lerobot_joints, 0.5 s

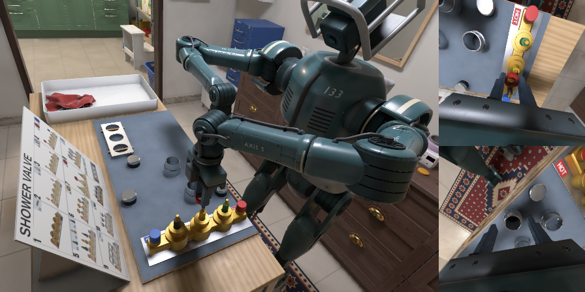R joints 90 45 -96 131 -93 86 -59, 324 -137 117, -1 0 -100, 58 82 0, 64. L joints 104 18 -107 89 104 -78 64, 475 40 151, 0 0 -100, 6 100 0, 27. Torso joints 424. Base. Camera 738 408 649, -50 -63 -59, -83 54 13
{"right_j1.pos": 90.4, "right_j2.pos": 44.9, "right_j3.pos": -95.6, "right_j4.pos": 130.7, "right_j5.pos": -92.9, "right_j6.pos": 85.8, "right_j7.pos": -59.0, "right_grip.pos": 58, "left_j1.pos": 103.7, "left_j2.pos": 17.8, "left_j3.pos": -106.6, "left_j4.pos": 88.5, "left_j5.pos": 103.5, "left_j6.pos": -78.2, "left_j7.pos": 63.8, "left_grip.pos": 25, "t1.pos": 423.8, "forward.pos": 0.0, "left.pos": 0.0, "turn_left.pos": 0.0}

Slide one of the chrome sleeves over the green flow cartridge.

{"right_j1.pos": 87.2, "right_j2.pos": 46.8, "right_j3.pos": -98.2, "right_j4.pos": 127.5, "right_j5.pos": -97.4, "right_j6.pos": 83.3, "right_j7.pos": -85.0, "right_grip.pos": 58, "left_j1.pos": 102.9, "left_j2.pos": 19.4, "left_j3.pos": -107.3, "left_j4.pos": 90.3, "left_j5.pos": 102.4, "left_j6.pos": -77.5, "left_j7.pos": 64.0, "left_grip.pos": 19, "t1.pos": 423.7, "forward.pos": 0.0, "left.pos": -0.1, "turn_left.pos": 0.0}
